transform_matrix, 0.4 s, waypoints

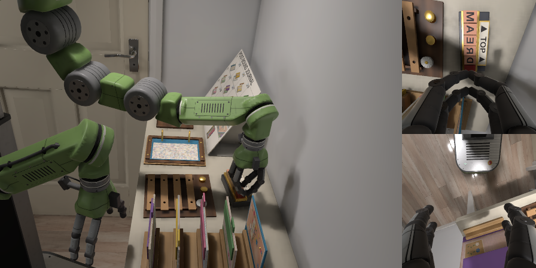R 377 -95 101, 0 0 -100, 0 100 0, 126, tips 18 -74 147, 18 74 147, -18 74 147, -18 -74 147. L 655 217 82, 0 0 -100, 87 49 0, 0, tips 18 4 146, 18 -7 146, -18 -5 146, -18 5 146. Base. Camera 715 -569 743, -21 82 -54, 95 30 8
right matrix: -1.000 0.000 -0.002 0.377 0.000 1.000 -0.001 -0.095 0.002 -0.001 -1.000 0.101; gripper: 0.126; thumb: 0.018 -0.074 0.147; index: 0.018 0.074 0.147; middle: -0.018 0.074 0.147; ring: -0.018 -0.074 0.147
left matrix: -0.491 0.871 -0.001 0.655 0.871 0.491 -0.002 0.217 -0.002 -0.002 -1.000 0.082; gripper: 0.000; thumb: 0.018 0.004 0.146; index: 0.018 -0.007 0.146; middle: -0.018 -0.005 0.146; ring: -0.018 0.005 0.146
base: 0.000 0.000 0.000

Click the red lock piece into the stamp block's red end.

right matrix: -1.000 0.000 -0.001 0.377 0.000 1.000 -0.001 -0.095 0.001 -0.001 -1.000 0.100
left matrix: -0.492 0.871 0.004 0.633 0.871 0.492 -0.004 0.216 -0.005 0.002 -1.000 0.153; gripper: 0.055; thumb: 0.018 0.036 0.146; index: 0.018 -0.035 0.147; middle: -0.018 -0.035 0.147; ring: -0.018 0.036 0.146
base: 0.000 0.000 0.001
